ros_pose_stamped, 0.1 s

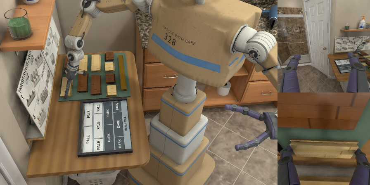R 353 -565 13, 25 -24 -94, 68 74 -1, 126, tips 0 -88 138, 0 89 138. L 371 376 467, 65 -76 -7, -76 -65 2, 126, tips 0 75 146, 0 -74 147. Base. Camera 952 498 1119, -54 -46 -71, -66 75 1
right_pose: {position: {x: 0.3535, y: -0.5650, z: 0.0131}, orientation: {x: 0.358, y: 0.917, z: -0.067, w: 0.165}}
right_gripper: {position: 0.1261}
right_thumb: {thumb_x: 0.0000, thumb_y: -0.0878, thumb_z: 0.1381}
right_index: {index_x: 0.0000, index_y: 0.0889, index_z: 0.1378}
left_pose: {position: {x: 0.3707, y: 0.3762, z: 0.4671}, orientation: {x: 0.668, y: -0.299, z: 0.615, w: 0.293}}
left_gripper: {position: 0.1261}
left_thumb: {thumb_x: 0.0000, thumb_y: 0.0746, thumb_z: 0.1460}
left_index: {index_x: 0.0000, index_y: -0.0741, index_z: 0.1465}
base: {forward: 0.0000, left: 0.0000, turn_left: 0.000}

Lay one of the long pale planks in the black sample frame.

right_pose: {position: {x: 0.3537, y: -0.5649, z: 0.0130}, orientation: {x: 0.358, y: 0.917, z: -0.067, w: 0.165}}
right_thumb: {thumb_x: 0.0000, thumb_y: -0.0619, thumb_z: 0.1477}
right_index: {index_x: 0.0000, index_y: 0.0459, index_z: 0.1503}
left_pose: {position: {x: 0.3708, y: 0.3765, z: 0.4671}, orientation: {x: 0.667, y: -0.299, z: 0.616, w: 0.293}}
